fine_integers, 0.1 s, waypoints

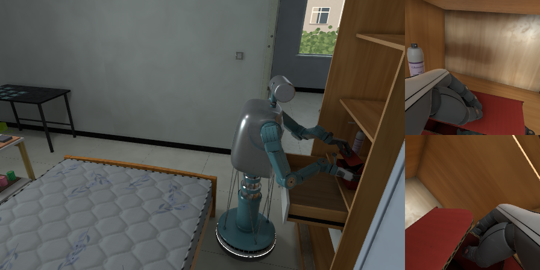R 630 -120 246, 96 24 -14, 24 -97 2, 0, tips 14 38 124, 21 51 124, 4 52 125. L 557 -30 330, 50 -56 -66, -80 -60 -9, 0, tips 15 -43 124, 21 -54 125, 4 -50 125. Base. Camera -20 -1565 1118, -19 88 -44, 98 22 1
62983,-11972,24644,-22486,-2954,-19565,0,1394,3810,12356,2121,5136,12438,367,5159,12498,55744,-2964,32992,23217,-12142,11091,0,1476,-4348,12449,2068,-5391,12513,425,-4989,12462,0,0,0

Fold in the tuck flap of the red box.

62956,-11957,24644,-22454,-3087,-19433,0,1710,5162,11899,2050,4425,12133,453,4624,12208,56330,-2924,31696,23234,-12010,10911,0,1505,-4765,12308,2086,-5070,12409,422,-4831,12485,-30,-73,8
